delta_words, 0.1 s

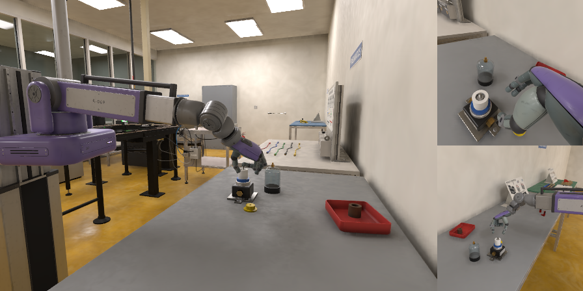R 93 196 808, -2 91 42, 100 1 3, 43, tips 15 19 122, 24 77 123, 6 77 123, -8 31 78, -18 32 70. Base. Camera 312, 0 14 99, 100 1 0

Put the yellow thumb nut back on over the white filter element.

R right 2 down 14 near 22 tipnear 7 ccw 8 open 1t500500500i500500500m500500500r500500500l500500500
